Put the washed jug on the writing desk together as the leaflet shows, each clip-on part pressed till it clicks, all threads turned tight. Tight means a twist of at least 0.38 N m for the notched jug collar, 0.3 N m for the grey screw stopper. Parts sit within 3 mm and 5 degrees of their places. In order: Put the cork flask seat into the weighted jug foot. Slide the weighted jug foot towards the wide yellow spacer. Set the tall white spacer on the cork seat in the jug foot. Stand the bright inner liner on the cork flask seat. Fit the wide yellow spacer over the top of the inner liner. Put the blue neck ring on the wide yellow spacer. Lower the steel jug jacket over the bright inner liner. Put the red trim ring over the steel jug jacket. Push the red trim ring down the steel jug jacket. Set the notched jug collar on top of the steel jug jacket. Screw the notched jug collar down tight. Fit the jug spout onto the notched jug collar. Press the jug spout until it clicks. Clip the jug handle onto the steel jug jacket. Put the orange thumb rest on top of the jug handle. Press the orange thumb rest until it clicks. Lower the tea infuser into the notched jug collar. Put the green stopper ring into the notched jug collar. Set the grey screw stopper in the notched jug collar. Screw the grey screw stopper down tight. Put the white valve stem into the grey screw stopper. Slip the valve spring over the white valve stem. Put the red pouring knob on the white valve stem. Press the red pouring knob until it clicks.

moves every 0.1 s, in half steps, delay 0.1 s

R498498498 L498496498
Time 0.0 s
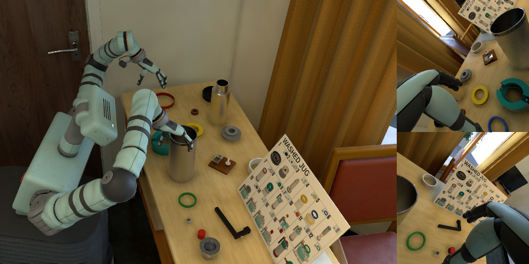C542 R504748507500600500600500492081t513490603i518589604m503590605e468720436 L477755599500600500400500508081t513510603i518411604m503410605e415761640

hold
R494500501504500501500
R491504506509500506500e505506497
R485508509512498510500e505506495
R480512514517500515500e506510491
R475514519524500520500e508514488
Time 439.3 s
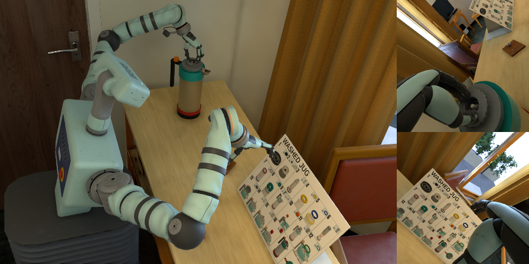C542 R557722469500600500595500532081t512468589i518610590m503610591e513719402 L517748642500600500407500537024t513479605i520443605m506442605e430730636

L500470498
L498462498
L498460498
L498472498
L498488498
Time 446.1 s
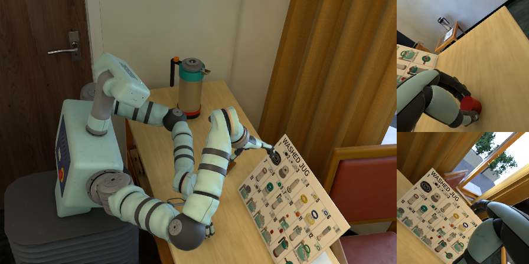C542 R557722468500600500595500532081t512468589i518610590m503610591e513719402 L531816470500600500422500563023t513479605i520444605m506444605e501764558

Lt501485496
Lt501485496i499508498m500508498
hold
Lm500508497
L498484502
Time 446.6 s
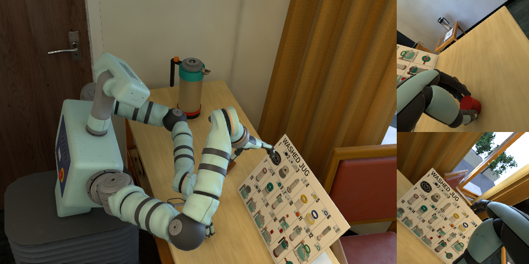C542 R557722468500600500595500532081t512468589i518610590m503610591e513719402 L531816470500600500422500563021t513478604i520444605m505444606e501764558

L497472507
L496468521500496500500
L496464540500494500500e505472536
L496452562500492500500
L493442579500488500500
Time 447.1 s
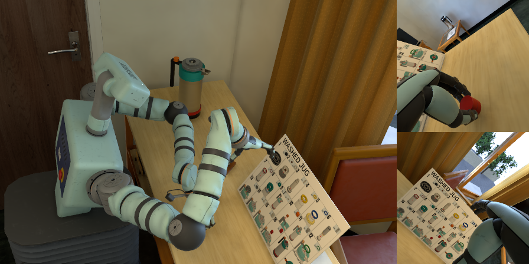C542 R557722468500600500595500532081t512468589i518610590m503610591e513719402 L531808476501600500420501560021t513478605i520444605m505444605e502759563

L493436587500488502500
L495434589502488502500
L495434589502488500500
L495436589500488500500
L496436591500488502500
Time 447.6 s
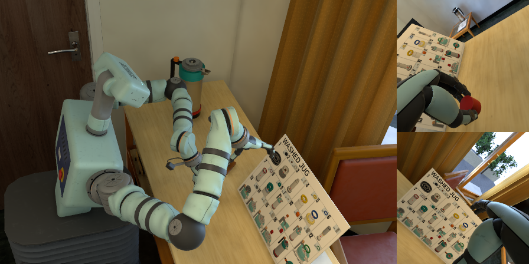C542 R557722468500600500595500532081t512468589i518610590m503610591e513719402 L530791500501600500414501550021t513478605i520444605m505444605e500747584

L496436591502488502500
L496436591502490500500
L496436593500490500500
L496438593500490502500
L496440593502492502500
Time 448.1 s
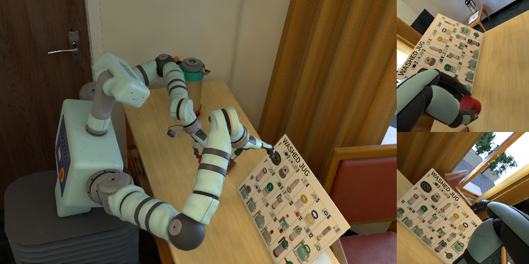C542 R557722468500600500595500532081t512468589i518610590m503610591e513719402 L529774525501600499409501541021t513478605i520444605m505444605e488735605

L494440595502492502500
L494442595500492500500
L495444597500494500500
L495446597500494502500
L493450597
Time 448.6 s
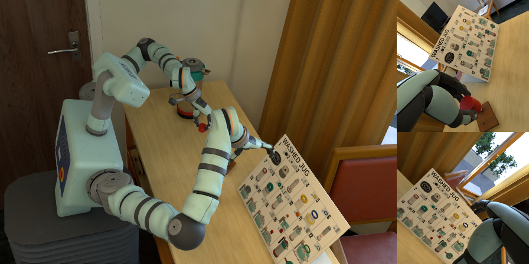C542 R557722468500600500595500532081t512468589i518610590m503610591e513719402 L528759551501600500406501535021t513478605i520444605m505444605e470728622

L493452599502496500500
L493454599502496500500
L491458600500496500500
L490462602
L488464602502498500500
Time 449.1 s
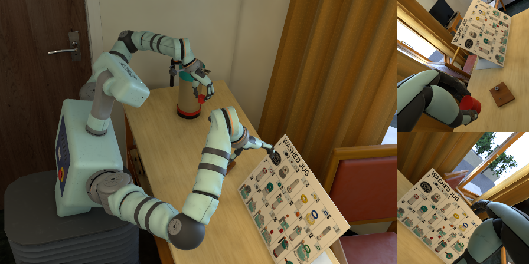C542 R557722469500600500595500532081t512468589i518610590m503610591e513719402 L526747579501600499405501532021t513478605i520444605m505444605e451726631

L488470602
L488474602
L486478603
L484482603
L482486606500502502500
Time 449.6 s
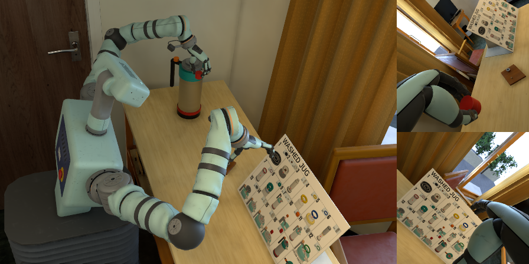C542 R557722469500600500595500532081t512468589i518610590m503610591e513719402 L523741608501600500405501531021t513478605i520444605m505444605e437727634

L482492604500504502500
L481498600502506500500
L480504594502506500500
L483506577502504500500t500485496i499508498m500507498
L487508556502504500500
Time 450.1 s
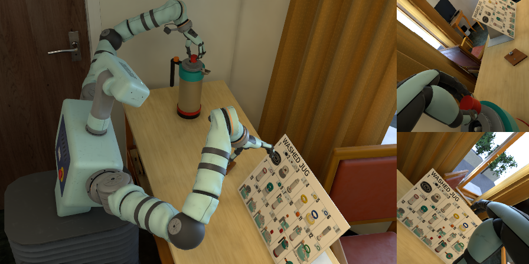C542 R557722469500600500595500532081t512468589i518610590m503610591e513719402 L518740636501600499407501536021t513478605i520444605m505444605e432728635

L492514530
L496516509
L498510500
hold
hold
